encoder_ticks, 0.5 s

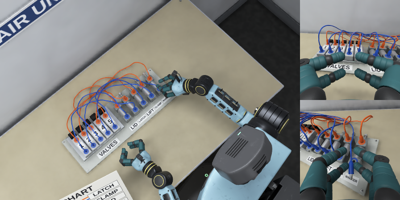R joints -8 8 3 114 32 -54 79, 526 -200 93, 76 33 -56, 24 -94 -24, 12, tips 19 -13 131, 19 15 132, -19 15 131, -19 -10 130. L joints -22 12 -26 118 120 28 -27, 476 118 123, 98 -7 -18, -7 -100 0, 16, tips 19 16 109, 19 -16 109, -19 -16 109, -19 16 109. Torso joints 808. Base. Camera 124 274 1703, 24 -23 -94, -78 -62 -4
1952,2134,2078,3345,2408,1429,2946,12,19,-13,131,19,15,132,-19,15,131,-19,-10,130,1796,2187,1747,3392,3410,2367,1735,16,19,16,109,19,-16,109,-19,-16,109,-19,16,109,808,0,0,2048

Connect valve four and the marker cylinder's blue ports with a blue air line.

2041,2085,1981,3341,2089,1200,3107,12,19,-13,131,19,15,132,-19,10,129,-19,-6,128,1795,2187,1748,3393,3409,2367,1736,16,19,16,109,19,-17,109,-19,-16,109,-19,16,109,808,0,0,2048
